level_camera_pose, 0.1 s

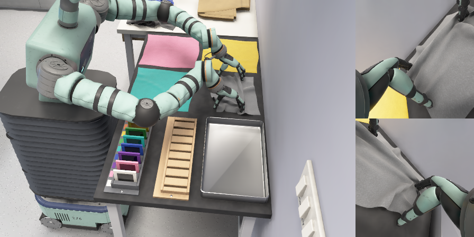R 190 961 1050, 2 100 0, 99 -2 -10, 81, tips 13 -11 103, 18 88 105, 4 88 105. L 216 961 1236, 1 100 0, -99 1 10, 81, tips 13 11 103, 17 -89 104, 3 -89 105. Base. Camera 973, 0 70 72, 100 0 0
R548740512502600500599498490081t500500500i500500500m500500500 L554740559501600500401501510081t500500500i500500500m500500500 B500500500

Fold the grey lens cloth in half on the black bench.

R547741513500600500600500490081m500496501 L554741559500600500400500510081i500500501m500508501
